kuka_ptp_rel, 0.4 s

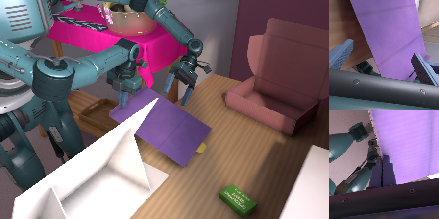R joints 69 1 -93 86 -101 84 4, 344 88 123, -16 3 -99, 97 -16 -17, 1. L joints 73 46 -107 62 148 -65 142, 493 233 103, -12 -73 -67, -41 -58 70, 110. Torso joints 477. Base. Camera 790 -710 674, -29 79 -54, 94 34 0

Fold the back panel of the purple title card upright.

R: PTP_REL {A1 0.01, A2 0.12, A3 0.01, A4 0.23, A5 -0.03, A6 -0.02, A7 0.10}
R: GRIP(0.0)
L: PTP_REL {A1 0.10, A2 0.11, A3 -0.04, A4 0.30, A5 -0.08, A6 0.16, A7 0.14}
SET_base({forward 19.2, left 53.6, turn_left -7.15})
